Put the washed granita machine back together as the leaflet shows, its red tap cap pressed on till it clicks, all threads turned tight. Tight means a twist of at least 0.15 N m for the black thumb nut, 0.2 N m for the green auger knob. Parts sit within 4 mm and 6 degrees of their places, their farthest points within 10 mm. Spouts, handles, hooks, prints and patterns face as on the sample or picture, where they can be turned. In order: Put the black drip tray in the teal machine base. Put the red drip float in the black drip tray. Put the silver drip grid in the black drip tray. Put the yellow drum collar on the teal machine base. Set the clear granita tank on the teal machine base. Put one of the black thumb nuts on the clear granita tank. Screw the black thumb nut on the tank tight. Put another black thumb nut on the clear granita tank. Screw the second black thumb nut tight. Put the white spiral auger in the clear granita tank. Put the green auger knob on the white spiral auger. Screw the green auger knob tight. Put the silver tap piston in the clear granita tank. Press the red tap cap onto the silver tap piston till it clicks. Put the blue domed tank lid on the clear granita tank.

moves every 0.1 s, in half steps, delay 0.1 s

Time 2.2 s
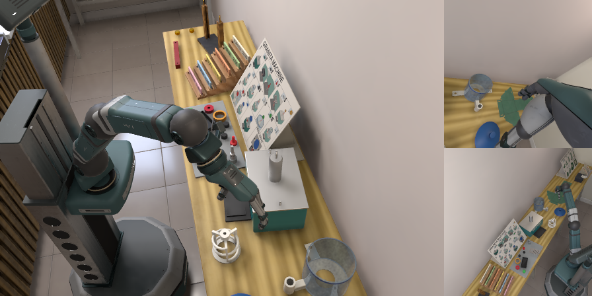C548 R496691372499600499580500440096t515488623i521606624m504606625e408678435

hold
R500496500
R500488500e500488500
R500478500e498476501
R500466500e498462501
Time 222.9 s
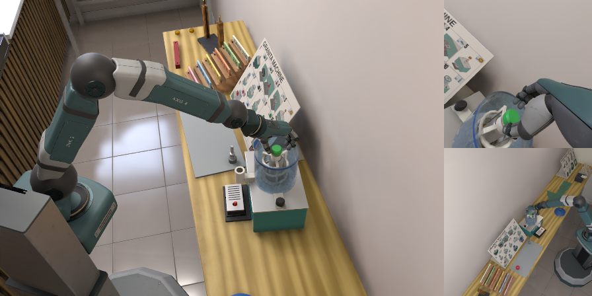C548 R527723447515599504596485524044t516516625i524574625m506575625e421627416

R503500501t499505500
Rt499506499
hold
Rt499507499
Rt499507499
Rt499508499
R503500501
R505500511500498500500t499509499
R508500523500496500500
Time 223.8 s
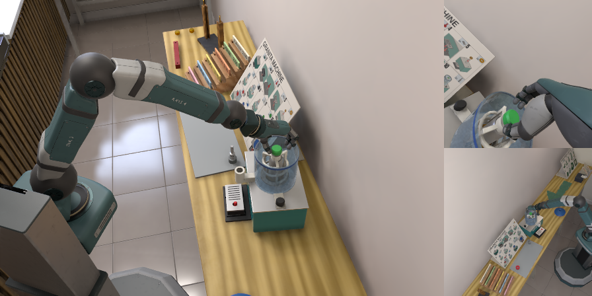C548 R527723447515599504596484524043t515516624i524574625m506575625e421627416

R515500526t501510499
R524500520500498500500t501511499
R530500509t499512499
R532498499t496512499
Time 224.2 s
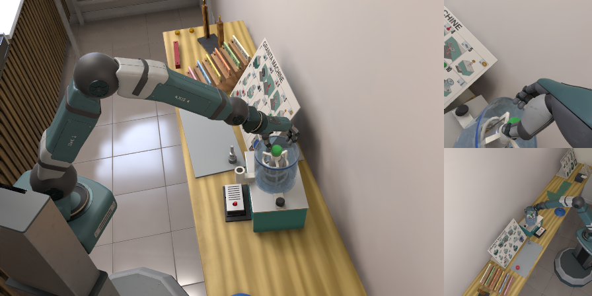C548 R529723452515599504595485527042t520518625i524574625m506575625e423629418

R529498487502504499500t493510498
R522500475500504500500t490504499
R509500470500504500500t491498500
R496502471500504500500t493493501
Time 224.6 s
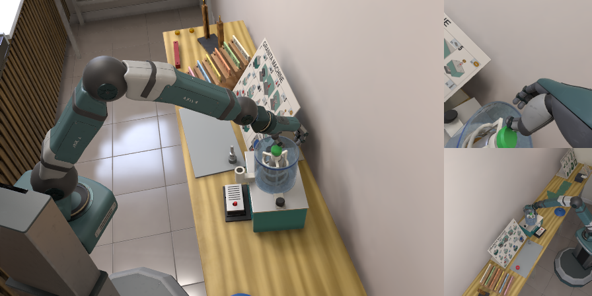C548 R534722449515599504596484525029t517531623i524574625m506575625e426631418

R486502478500504500500t496491501
R480502483t499489501
R473502492t502487502
R470502500t504487502
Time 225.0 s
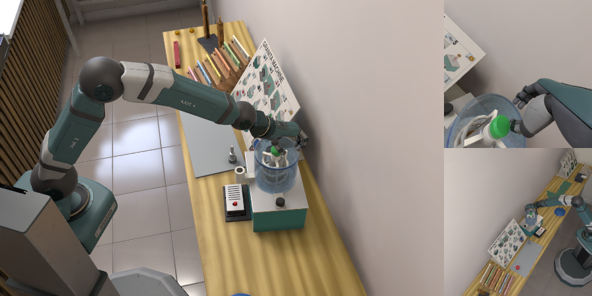C548 R533722445516599503596484522032t509528623i524574625m506575625e424629416

R472502512500498500500t507488502
R481502521500496500500t509492501
R492502527500496500500t508497501
R502500530500496500500t506501500
